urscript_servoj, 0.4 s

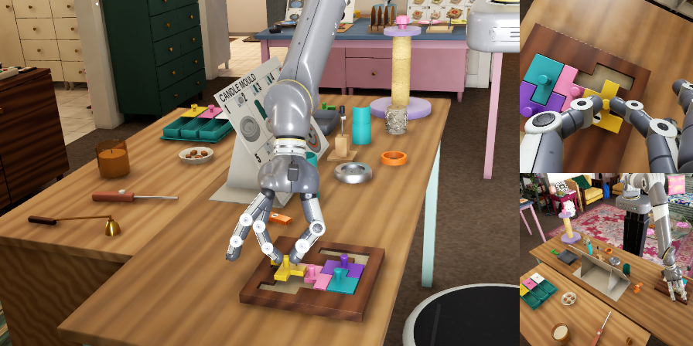R joints -44 69 8 82 47 21 -29, 441 592 60, -8 47 -88, 94 32 9, 7, tips 0 -17 175, 30 95 176, 0 14 177, -30 95 176. Torso joints 886. Base. Camera 115 1490 613, 35 -86 -38, -93 -35 -6
servoj([-0.7640, 1.1992, 0.1482, 1.4321, 0.8249, 0.3680, -0.5002])
rq_move(243)
set_thumb([0.000, -0.017, 0.175])
set_index([0.030, 0.095, 0.176])
set_middle([0.000, 0.014, 0.177])
set_ring([-0.030, 0.095, 0.176])
set_torso([0.886])
set_base([0.000, 0.000, 0.0000])

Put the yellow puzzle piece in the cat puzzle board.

servoj([-0.7593, 1.2193, 0.1537, 1.4172, 0.8258, 0.3615, -0.5054])
rq_move(255)
set_thumb([0.000, -0.005, 0.170])
set_middle([0.000, -0.005, 0.169])
set_base([0.000, 0.000, 0.0001])
